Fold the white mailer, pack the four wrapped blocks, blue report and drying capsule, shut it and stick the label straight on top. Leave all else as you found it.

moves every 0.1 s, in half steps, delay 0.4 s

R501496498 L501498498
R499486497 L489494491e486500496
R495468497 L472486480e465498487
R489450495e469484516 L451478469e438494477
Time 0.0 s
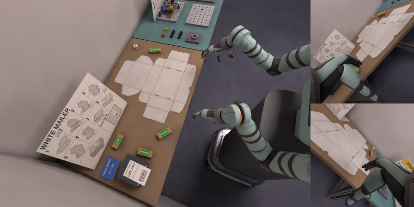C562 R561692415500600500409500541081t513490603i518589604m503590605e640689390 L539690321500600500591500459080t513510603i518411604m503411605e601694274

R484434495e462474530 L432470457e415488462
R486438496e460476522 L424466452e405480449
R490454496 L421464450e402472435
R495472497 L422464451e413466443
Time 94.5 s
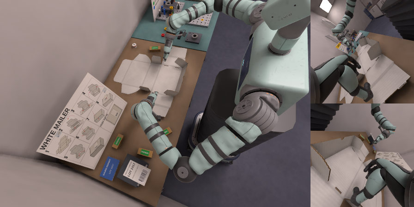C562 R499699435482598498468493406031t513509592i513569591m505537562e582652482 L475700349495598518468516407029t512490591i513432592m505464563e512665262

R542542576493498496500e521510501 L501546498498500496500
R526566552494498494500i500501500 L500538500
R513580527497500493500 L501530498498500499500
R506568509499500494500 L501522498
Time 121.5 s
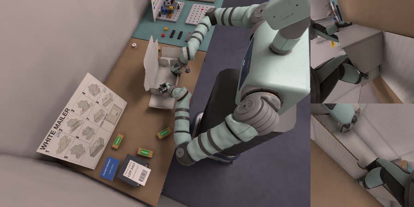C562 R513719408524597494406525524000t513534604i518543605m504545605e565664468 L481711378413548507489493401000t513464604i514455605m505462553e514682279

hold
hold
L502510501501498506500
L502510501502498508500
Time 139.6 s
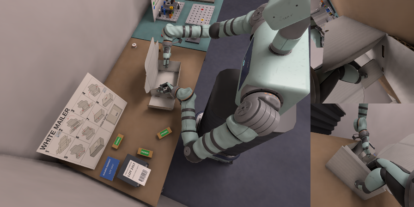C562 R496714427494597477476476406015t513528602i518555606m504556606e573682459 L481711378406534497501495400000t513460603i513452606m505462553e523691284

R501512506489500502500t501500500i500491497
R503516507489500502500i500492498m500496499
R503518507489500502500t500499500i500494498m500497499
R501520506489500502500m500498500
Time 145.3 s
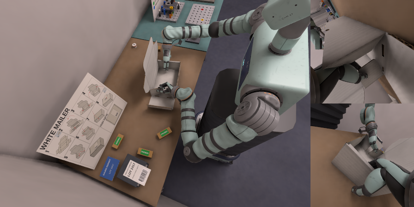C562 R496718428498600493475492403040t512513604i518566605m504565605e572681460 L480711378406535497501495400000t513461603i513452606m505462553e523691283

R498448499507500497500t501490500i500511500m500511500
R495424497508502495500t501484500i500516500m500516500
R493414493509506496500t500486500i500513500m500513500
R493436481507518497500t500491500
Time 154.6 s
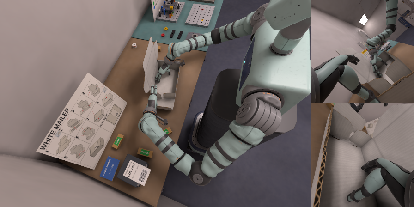C562 R490721408498600499416498446076t512495604i518583605m503586605e574687453 L479697355504577564495564423080t513518599i517400597m503399597e528685264

Rt502500501m500505501 L503502521500500500500t500487505i500510504m500506502
L502492515503500499500t501475507i499517505m500510502
Rm500504501 L501484510504500500500t500501500i500498499m500499500
Rt502501500 L503476514504504500500t501507498
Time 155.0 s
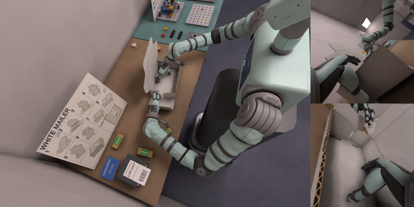C562 R490721408498600499416498446076t513495604i518583605m503586605e574687453 L480710361504573568496568427080t513521598i518403600m503402601e532692271

Rt500504501i499497501m500501501 L504472519506506499500t500514495
Rt500513502i499491502m500496501 L504468527506506499500t500509496
Rt500523502i499485502m500492501 L507468533503506499500
Rt501525502i500486501m500491501 L510470540500508500500
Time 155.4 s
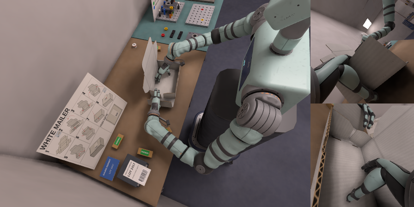C562 R490721408498600499416498446076t513495605i518583605m503585605e574687453 L481708364504572570495570429080t513511602i518411603m503407602e531692272

Rt501527501i500485501m500490501 L513474544500508500500t501499500
Ri500487500 L509480541511506498500t501498501
Rt501520500i500490500m501494500 L508488536519506496500t501497501
Rt501514500i500494500 L507492523515502498500t501497501
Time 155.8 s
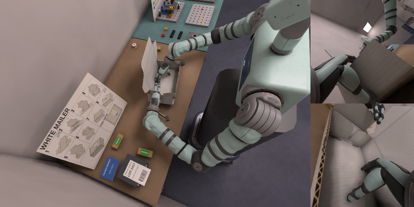C562 R489721408499600500416499446069t512499606i517577607m503584605e573687453 L483701371509570571491572431080t513523597i518403600m503402601e527691276

Rt501508500i500499500m500499500 Lt501497501
Rt501503500i500502500m500501500
Rt501500500i500503500m500502500 Lt502498500
Rt501498500i500505500m500503500 Lt502499501
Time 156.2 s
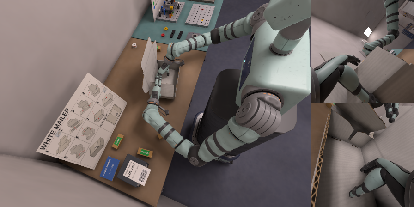C562 R489721408500600500416500446059t512505606i517574607m503578606e573686453 L485698378513563577490578438080t513521598i518403600m503402601e527693282

Li500501501
Lt500497502i500503502m500502501
Rt501498499 Lt499494504i500506504m500505503
Lt501491505i500507504m500507504
Lm500506503
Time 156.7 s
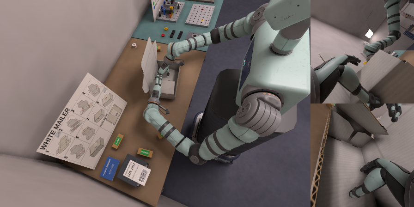C562 R489721408500600500416500446060t512504606i517574607m504580605e573686453 L485698378512562577490578439080t514519598i518403600m503402601e527693282

Lt499494503
Lt499495502
Lt499495501
Rt501498500 L499500502i500502501m500503500
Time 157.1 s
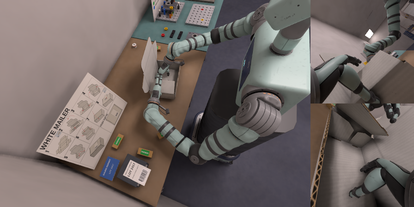C562 R490721408499600499416499445061t512504606i517574607m503581605e573687453 L485698378512562577490578438080t514515602i518409604m503408605e527693282

Rt501496500i500506499m500501500 L497504501490502501500t499497501i500508501m500509500
Rt501495500i500507499 L496508500482502503500i500512501m500513500
L497508498486500503500i500512500m500513500
Rt501494500m500501500 L499506497494500501500t500490502i500502500m500500501
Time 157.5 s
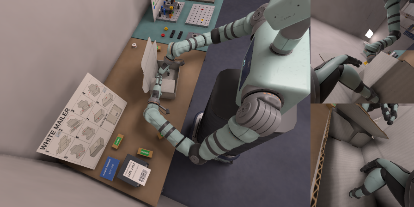C562 R490721408499600499416499445061t512504605i517574607m503581605e573687453 L485698378512562577490578439080t513513602i518410604m503410605e527694282

Rt501494499i501508499 L499504497t500486503i500499501m500497500
L498504499t500484502i500501501m500499500
L500502500498500499500
L500502500496500500500
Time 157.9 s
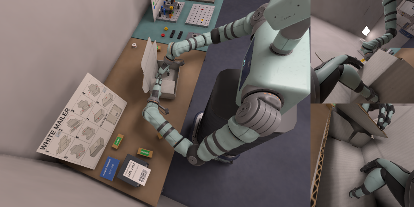C562 R489721408500600499416499445062t512504606i517574607m503582605e573686453 L485700377512569571488572432075t513510603i518423605m503423605e525691280

L498504499492500502500
L499504502489500502500t501495500i500502500m500502500
L500504504482500503500m500502500
Rt500496500 L500506504476500504500t500496500i500502500m500502500
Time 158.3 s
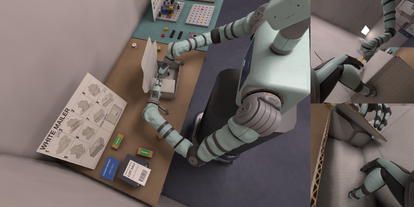C562 R489721408499600499416499446064t513502605i518575607m503582605e573687453 L485701377512571570488571430063t512498605i518424606m503421605e525691280

L501508506473500504500t500496500i500503500m500503500
L500510507471500505500t500496500
Rt500495499 L500510507471500505500t501496500i500503500m500503500
Rt500496499 L500510507473500504500t500496500i500504500
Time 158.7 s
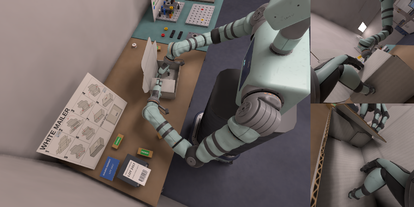C562 R489721408499600499416499446065t513502605i518575607m503582605e573687453 L485702377511578562487563423058t513495605i518425606m503423605e521687278

Rt500497499i500506499 L500512504487500501500t500496500m500503500
L499514497506500499500t500496500i500504500
Rt500496500 L499518494t501496500m500503500
Ri500507499 L499522494499500502500t501495500i500504500m500503500
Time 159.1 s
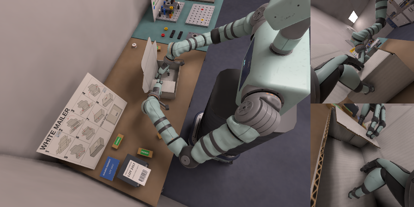C562 R489721408499600499416499446065t512501606i518575607m503582605e573687453 L485706377507591541485542410053t513492605i518427606m503426605e514680278

L499514497i500504499
Ri500506499 L500504500498500499500t500495499i500505499m500503499
Rt500502500i500503500m500499500 Lt500495499i500505499m500504499
Rt501507500i500498500m500497500 Li500505500m500504500
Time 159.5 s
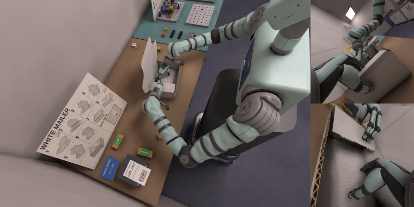C562 R489721408500600499416499446065t512501606i517575607m503582605e573687453 L485709376507590543485544411048t513490605i518429606m503428605e516682278

Rt501512501i500494501m500496501
Rt501509501i500496501m500497501 L501500503499500502500t500494499
Rt501507501i500497501m500498501 L499502502494500501500
Rt501504500i500499500m500499501 L499502502490500501500t500493500i500504500m500502500
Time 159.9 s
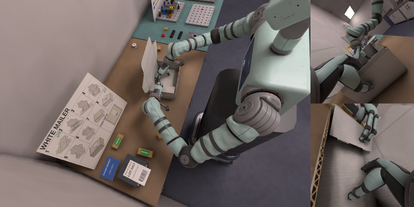C562 R489721408499600500416499446069t512499606i517580606m503582605e573687453 L484710376507591542485542411043t513487604i518432605m503432604e516682278

Rt501503500 L500504500489500502500m500503500
L500504500489500502500t500494500
Rt500502501i500500499m500500501 L498504499489500502500t500494499i500505499m500504499
Rt500501501i500501500 L498506499487500501500i500506499
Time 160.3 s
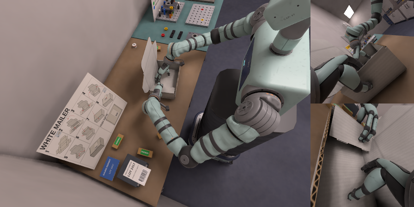C562 R489721408500600500416499446070t512499605i517580607m503582605e573687453 L484711376507592538485539409039t513486604i518434605m503433605e515681278

Rt501500500 L498506499487500501500m500505499
L498504499486500503500t500498500
L499504497486500503500
Rt500502500i500499500 L499502497487500501500t500498500i500506499m500504499
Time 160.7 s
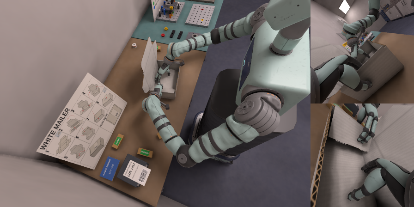C562 R489721408500600500416499446070t512499605i517580606m503582605e573687453 L484712375505595530484530406034t513481604i518435605m503434605e512679278

Rt500501500 Lt500497500m500503500
Rt501500500i500501500 Lt500496500m500504500
Lt500496499i499506499
Rt500499500 Lt500495499i499507499m500505499
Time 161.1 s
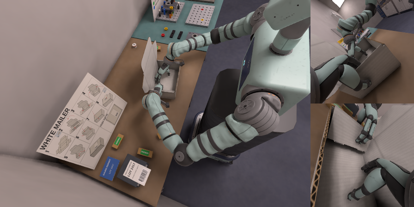C562 R489721408499600500416499446071t513498605i517581606m504582605e573687453 L484713375503598522484522404030t513479604i518437605m503436605e510676279

Lt500494498i499508499m500506499
Ri500501499 Lt500493499i500508499
Rm500501501 L499500497t501492498i500509499m500506499
L499502497t501491498i500509498
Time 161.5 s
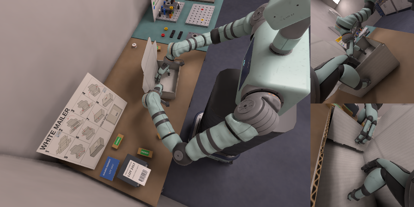C562 R489721408499600500416499446071t513498605i517581606m504582605e573687453 L484713374503598520484520403025t513476604i518439605m503438605e510676280

L499502494t501490497i500511497m500507498
Rt500498500 L499502494t501489497i500512497m500508498
L498502492503500499500t501489497
L499502490506500499500t501489497i499513497m500509498
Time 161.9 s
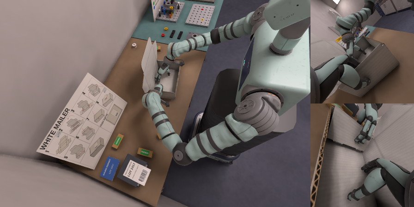C562 R489721408500600500416499446071t512498605i517581606m504582605e573687453 L484713374503598520484520403021t513474603i518441605m503440605e510676279

L498502489506500499500i499514496m500509497
Lt501490496i499516495m501510496
L498500492503500499500i499517495m501511496
Lt501490496
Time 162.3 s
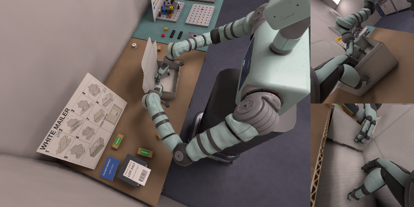C562 R489721408500600500416500446071t513499605i517582605m504582605e573687453 L484714373504597522484522404018t513471603i518441605m503440606e511676278

Lt501490496i499518494m500512495
Lt501489496i499519494
Lt501488495m500512495
Li500520493m500512495
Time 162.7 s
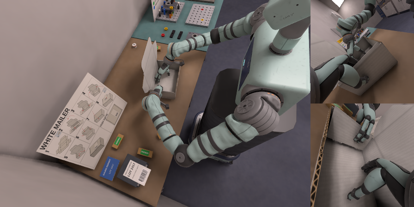C562 R489721408500600500416500446071t513499605i517582605m504582605e573687453 L484714373504597524484525404015t513469602i518441605m504440606e512677278

Lt502487495m501513495
L499500497494500501500t502486494
L501504506481500504500t502488496i499518494m501511496
L500506507479500503500t501493498i499514496m500509497
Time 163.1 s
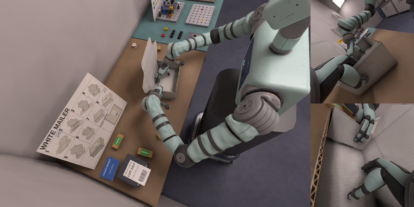C562 R489721408500600500416500446071t513499605i517582605m504582605e573687453 L484714373504597524484524404014t513468602i517442605m503441605e512677278

L501506503492500502500t500495499i499510497m500506498
L502510501504500498500t500497499i499508497m500504498
L500516500511500498500t500498500i499507498
L499520497513500499500t500498500i499505499m500503499
